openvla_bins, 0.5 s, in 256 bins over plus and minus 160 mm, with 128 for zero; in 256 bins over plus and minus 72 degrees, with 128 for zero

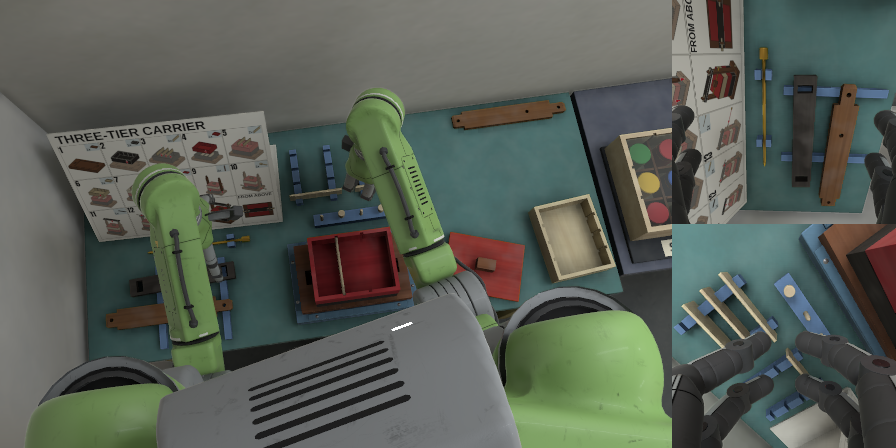R 59 -87 1150, 0 28 96, -45 86 -25, 17, tips 19 -16 147, 18 16 147, -18 16 146, -18 -16 146. L -240 27 1095, 1 26 96, 15 95 -26, 126, tips 18 74 147, 18 -74 147, -18 -74 147, -18 74 147. Base. Camera 1235, -1 -26 -96

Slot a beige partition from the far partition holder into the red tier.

144 87 182 128 116 84 34 128 128 128 128 128 128 128 128 128 128 128 128 128 128 128 128 128 128 255 128 128 128 128 128 128 128 128 128 128 128 128 128 128 128
